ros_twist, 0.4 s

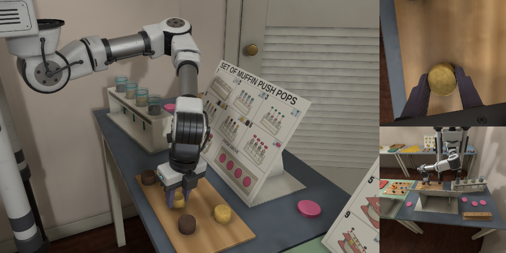R 464 -271 29, -3 21 -98, 99 11 0, 35. Base. Camera 187 -840 550, 43 78 -45, 88 -48 0

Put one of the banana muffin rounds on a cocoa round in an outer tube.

twist: {linear: {x: 0.001, y: 0.002, z: 0.029}, angular: {x: 0.00, y: 0.00, z: 0.00}}
gripper: {position: 0.031}
cmd_vel: {linear: {x: 0.000, y: 0.000}, angular: {z: 0.000}}
